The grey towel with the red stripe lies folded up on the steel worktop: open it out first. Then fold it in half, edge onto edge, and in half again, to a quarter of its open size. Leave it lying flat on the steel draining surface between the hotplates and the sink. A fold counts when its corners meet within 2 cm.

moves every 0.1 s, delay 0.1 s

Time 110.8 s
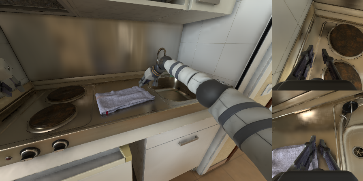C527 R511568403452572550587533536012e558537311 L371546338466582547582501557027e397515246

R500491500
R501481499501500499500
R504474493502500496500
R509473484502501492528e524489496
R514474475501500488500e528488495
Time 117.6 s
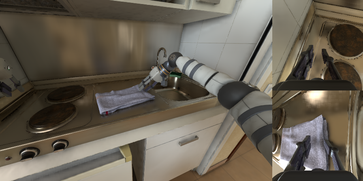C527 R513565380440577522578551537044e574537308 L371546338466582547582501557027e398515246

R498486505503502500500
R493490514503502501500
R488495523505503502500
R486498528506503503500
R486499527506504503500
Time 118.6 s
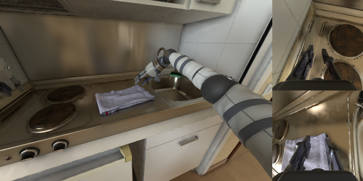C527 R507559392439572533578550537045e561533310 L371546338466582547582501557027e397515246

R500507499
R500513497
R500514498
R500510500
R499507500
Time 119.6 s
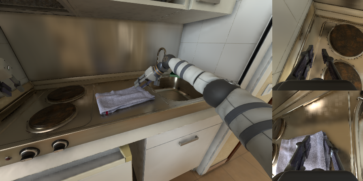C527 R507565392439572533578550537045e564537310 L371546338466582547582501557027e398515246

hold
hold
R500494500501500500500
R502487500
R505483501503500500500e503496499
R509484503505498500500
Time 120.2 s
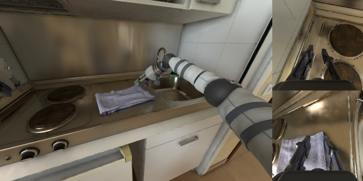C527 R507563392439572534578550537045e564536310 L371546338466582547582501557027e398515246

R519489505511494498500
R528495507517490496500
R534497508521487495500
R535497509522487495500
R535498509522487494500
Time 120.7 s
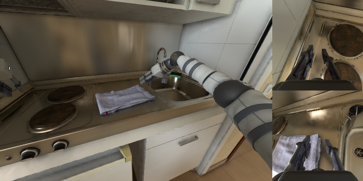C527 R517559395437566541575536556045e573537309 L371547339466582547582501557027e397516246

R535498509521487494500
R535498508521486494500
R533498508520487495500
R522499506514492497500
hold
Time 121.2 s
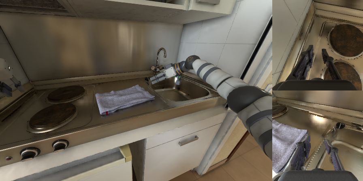C527 R534558399433556548561505579045e582540306 L371547339467582547582501557027e397516246

hold
hold
hold
R482501505498508498500e496503502
R464502511495516496500
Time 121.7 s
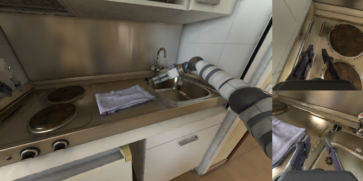C527 R536558400432554550559500581045e582541305 L371547339466582547582501557027e397515246

R451502514494521495500
R452501515494522495500
R453502514494522495500
R455503513495521495500
R465509510497517496500
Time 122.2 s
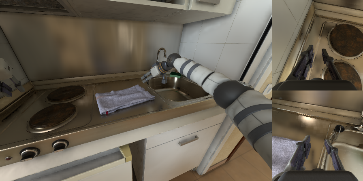C527 R517559406454564562581502559045e569536310 L371546338466582547582501557027e397515246

R478516507498511498500
R492518504499505499500
R497515502
R500511500 L500500500
R500510499
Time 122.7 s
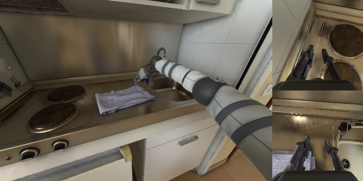C527 R507565409467568566590500544045e555535311 L371547338466582547582501557027e397515246

hold
R500503500
hold
hold
hold
R501500498
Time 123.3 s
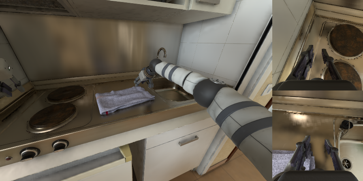C527 R507568409467568566590500544045e556536311 L371547338466582547582501557027e398515246

R502500496e509504500
R503501495
R503501495
R501499497
hold
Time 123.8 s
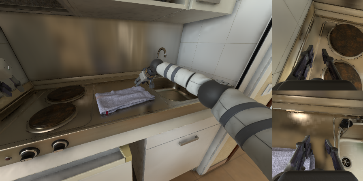C527 R508568407467568566590500544045e560537311 L371546338466582547582501557027e398515246

hold
hold
hold
hold
R498499505
R496496509
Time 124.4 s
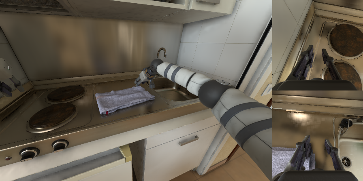C527 R508568407467568566590500544045e560537311 L371546338466582547582501557027e398515246

R496489508
R498482503501501500500
R500478501
R500478500
R499486500
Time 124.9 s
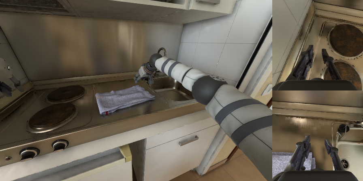C527 R506562409468567566590500544045e554534311 L371546338466582547582501557027e397515246

R500494500
hold
hold
hold
R502511500
R504521499499500500500
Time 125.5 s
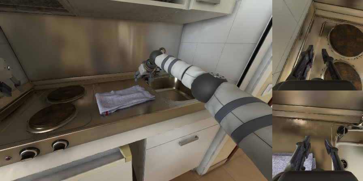C527 R506558409468567567590500544045e553532311 L371546338466582547582501557027e398515246

R504523499
R502514499
R501510499
R501509498
R502506497
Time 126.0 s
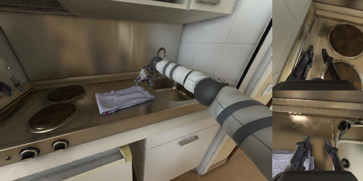C527 R508566409468568566590500544045e557536311 L371546338466582547582501557027e398515246

R504503496
R505501495e511504499
R504500494
R504500494
R504500495
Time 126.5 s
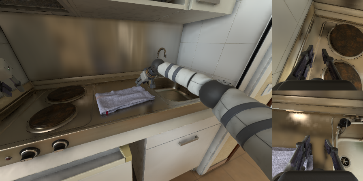C527 R509568407468568566590500544045e561537311 L371546338466582547582501557027e398515246

R503500497
hold
hold
hold
R500496501
R500491503501499500500
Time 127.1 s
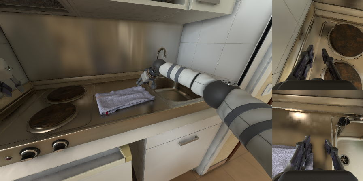C527 R510568406468568566590500544045e564537310 L371546338466582547582501557027e398515246

R499485504
R498483503
R497480503
R498480503
R498487502
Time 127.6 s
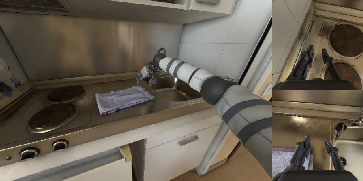C527 R510560407467567566589500545045e561534311 L371546338466582547582501557027e398515246

hold
hold
R500500500
hold
R508501497501497501500
R523502492503491502500
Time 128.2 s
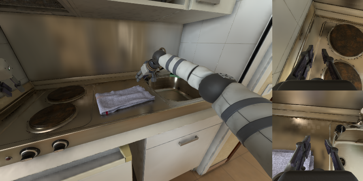C527 R509558407467567566589500545045e559532311 L371546338466582547582501557027e398515246

R538504487504486504500
R543503485505483504500e555520486
R543503484506482505500
R542503485506482504500
R534503488504486503500 L500500500
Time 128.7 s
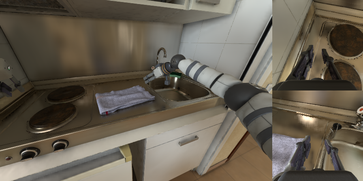C527 R523559402452561563580500560045e581539306 L371546338466582547582501557027e397515246

R518501493502492502500
hold
hold
hold
R488500498491505506500
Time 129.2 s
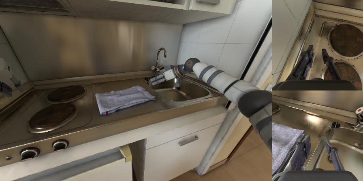C527 R534559398440556557569500572045e588542303 L371546338467582547582501557027e398515246

R475499496482509511500
R466498495477511514500
R466497495477512514500
R466498494477512515500
R466498494478511515500e476498509
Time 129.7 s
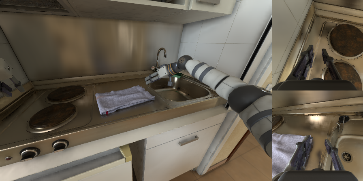C527 R523559397438560550576530558045e581539306 L371546338466582547582501557027e398515246

R469500495479510514500e476500508
R472503496481509512500e478501506
R482508498488506507500
R491514500495503503500
R498514501
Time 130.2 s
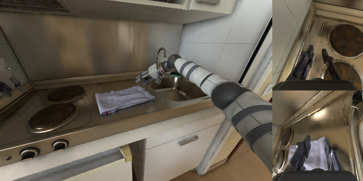C527 R508560395432561540573561530045e570539309 L371546338466582547582501557027e398515246

R499512501
R499509501
R499509501
R500506501
hold
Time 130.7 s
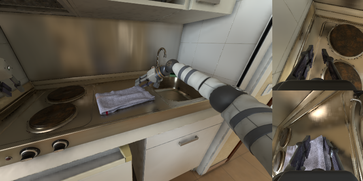C527 R507565395432561540573562529045e570541310 L371546338466582547582501557027e398515246

hold
hold
R499501502
R498500503
R497500504
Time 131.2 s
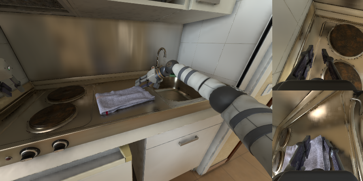C527 R508566395432561540573562529044e570542310 L371546338466582547582501557027e397515246

R498500505
R497500505
R497501505
hold
hold
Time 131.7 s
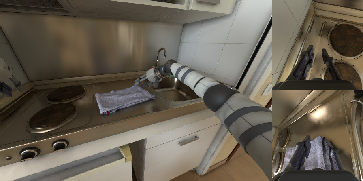C527 R506566397432561540573562529045e565541311 L371546338466582547582501557027e398515246

hold
L528500503502505501488e495501494
L556501506503511501500e494499492
L574500508504514501500e497496494
L575500507504514500500e503494500
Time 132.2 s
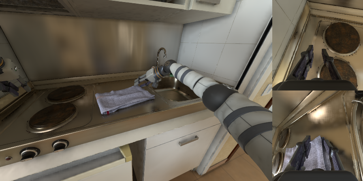C527 R506566398432561540573562529044e565541311 L381547339469580551585501552027e396515245

L575500507504515500500e506494504
L575500507504515500500e509495508
L575501508503515500500e513496512
L575502508503515500500e517495515
L575501507503515500500e519496517
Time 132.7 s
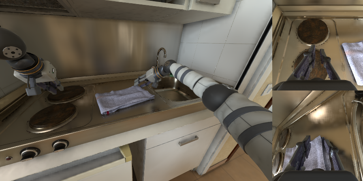C527 R506566398432561540573562529045e564541311 L413547343479576561594500533015e400513247

L575500507504515500500e522496518
L575501508504515500500e525498521
L574503510504515501500e529499522
L573505512504515500500e531503522
L570508513504515500500e532506522
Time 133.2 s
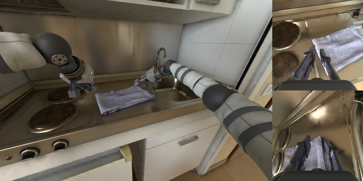C527 R506566398432561540573562529045e564541311 L453547347495572569600500507015e412511256

L568510516504515499500e536508523
L566512518504515499500e537510521
L564513519504515499500e538514520
L564514520504515499500e540519519
L563514520504514499500e544521517
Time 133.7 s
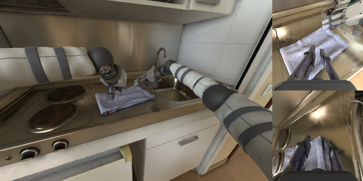C527 R506566398432561540573562529044e564541311 L487553355513568572598500482015e430515267

L561515520504514499500e546525515
L551515518503511499500e542522509
L537518515502508499500
L521518511502504499500
L510517507
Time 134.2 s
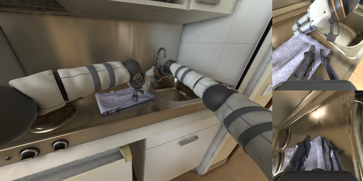C527 R506566398432561540573562529045e565541311 L513560363528565570593500463015e451525273

R499500500 L503514504
L500510502
L500505501
hold
hold
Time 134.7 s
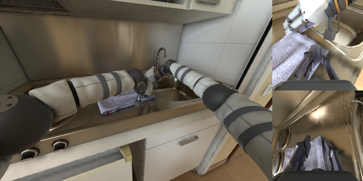C527 R506566398432561540573562529045e564541311 L516566365530564571592500461014e454529274

hold
R500502501
L500501498
L501501496
L502501495
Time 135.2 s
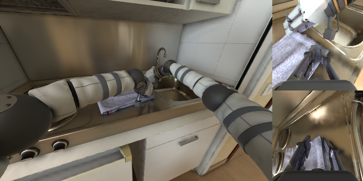C527 R506566398432561540573562529045e564541311 L516566365530564571592500462015e453529274

L503501495
L502501496
hold
hold
hold
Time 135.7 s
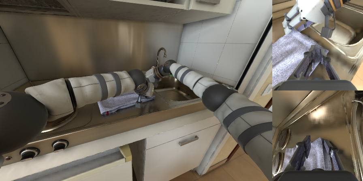C527 R506566398432561540573562529044e564541311 L517566363530564571592500462015e452528274

hold
L502500499
L503500497
hold
R500499500
R500494501 L500501500
R501488501
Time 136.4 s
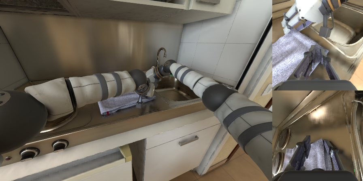C527 R506566398432561540573562529045e564541311 L517566362530564571592500462015e452527274

R503480502
R506477502
R505483502
hold
hold
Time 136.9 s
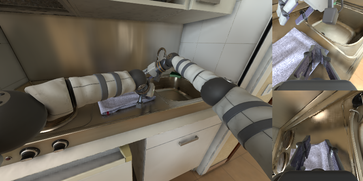C527 R508558399432561540573562529045e561535311 L517566362530564571592500462015e452527274

hold
hold
R513500501509496494500 L499489498
R526501500517493489500 L495478496e494489498
R535501499521491486500 L482470490500497500500e480482496
R533502498521490485500e538510490 L467473483498493500540e469478492
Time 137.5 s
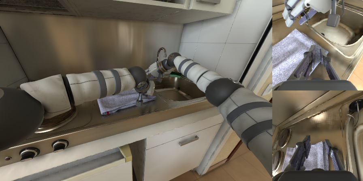C527 R512558399435562544576553539045e568536310 L517562361530564571592500462015e451525273

R532502499522490485500 L450477477497489501540e457473488
R532501500522491485500 L441480473496487501540e451473482
R533500499522491486500 L436480470496485501540e450475478
R530502499520491486500 L434482470496485501540e453478476
R520501500513494491500 L433483471496485501521e457482474
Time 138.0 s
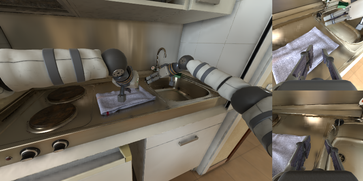C527 R528559399442558557576513564045e585540304 L493551350517567573598499478039e430514267

R509501500 L433485472495485501500e459486472
L431486473495485501500e461490471
R499500500500500500500 L431489475496485501500
L430492477497486500500
L429494479497486500500e467499468
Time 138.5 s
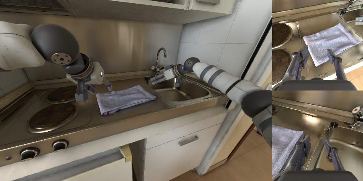C527 R534559398443556560573500569045e590541302 L461543336498570571600499503060e410507252

R500500500 L428495480497486500500e469504469
L427495481497486500500e471506468
L427497480497486500500e474508469
L432496482497486500500e479507472
L455497487
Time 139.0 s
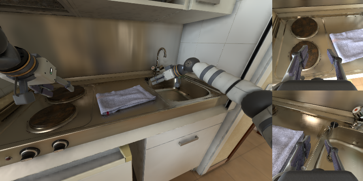C527 R534559398443556560573500569045e590542302 L426540326484573566597499525060e394509236

L480499495
L496500499499499501500
L500500501
hold
R491500503499503499500
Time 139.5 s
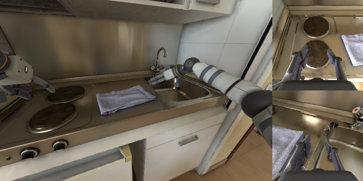C527 R534559398443556560573500569045e589542302 L414539323479574563595500532060e390510231

R476501510496508498500
R462501515495512497500 L499500500
R457500517494515496500
R458500516494515496500
R458500516494515496500
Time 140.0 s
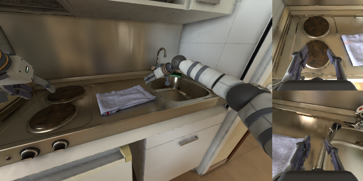C527 R522559403454562564581501558045e578537307 L415540323478574563595500533060e391510231

R467500513496512496500
R481499507
R496499502500503499500
hold
hold
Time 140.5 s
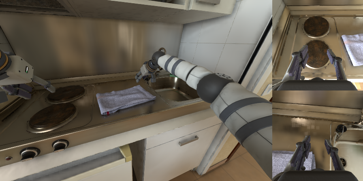C527 R509559408467568566589500545045e558532311 L414539323478574563595500532060e391510231

R500508500
R502514500
R502517500e506512501
R501512500
R500511499
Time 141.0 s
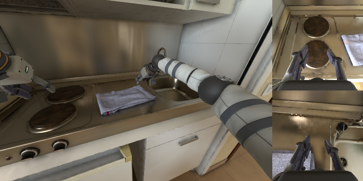C527 R509563408467567566590500544045e559534311 L414539323478574563595500532060e390510231

R501507500
R501508499
R500507499 L500501500
R500505500
R500502500
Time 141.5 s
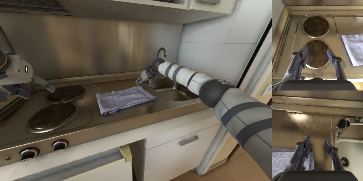C527 R510567407467567566590500544045e561537311 L415539323478574563595500532060e391510231

hold
hold
hold
R499495502500501500500
R498489504
R497478502
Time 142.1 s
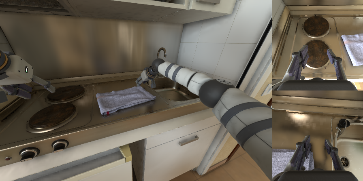C527 R509567408468567566590500544045e561537311 L415539323478574563595500532060e390510231

R498472500
R499477498
R500490499
hold
hold
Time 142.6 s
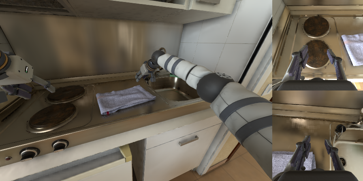C527 R509558408468568566590500544045e557532311 L415539323478574563595500532060e391510231

hold
hold
R516493491501497500535
R532486482501493500500
R544481476501491501500e559502488
R543482476501491501500
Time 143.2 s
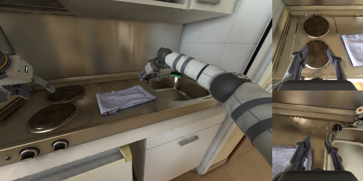C527 R516554404464566566588499548048e567531309 L415539323478574563595500532060e390510231

R542482476501491501500
R543483476500491501500
R543482476500491501500
R540482477501491501500
R526488484
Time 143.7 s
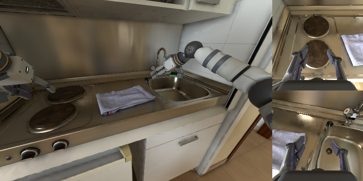C527 R537546392454564561580500560080e589532301 L414540323478574563595500532060e390510231

hold
hold
hold
hold
R501500500
